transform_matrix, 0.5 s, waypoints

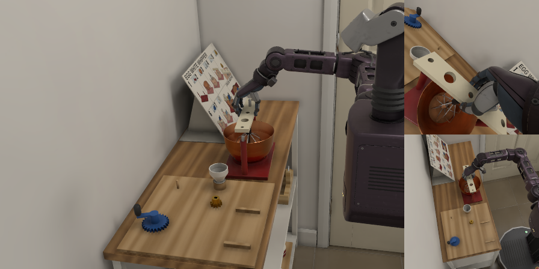R 448 -450 184, -1 -1 -100, 99 11 -2, 39, tips 13 15 104, 17 66 105, 3 66 105, -10 66 102, -23 62 92. Base. Camera 102 884 806, 32 -84 -45, -94 -31 -9
matrix: -0.106 0.994 -0.015 0.448 0.994 0.106 -0.008 -0.450 -0.006 -0.016 -1.000 0.184; gripper: 0.039; thumb: 0.013 0.015 0.104; index: 0.017 0.066 0.105; middle: 0.003 0.066 0.105; ring: -0.010 0.066 0.102; little: -0.023 0.062 0.092
base: 0.000 0.000 0.000

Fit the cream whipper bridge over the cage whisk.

matrix: -0.105 0.994 -0.015 0.447 0.994 0.105 -0.008 -0.450 -0.006 -0.015 -1.000 0.171; gripper: 0.024; thumb: 0.013 0.036 0.099; index: 0.017 0.055 0.103; middle: 0.003 0.058 0.103; ring: -0.010 0.063 0.102
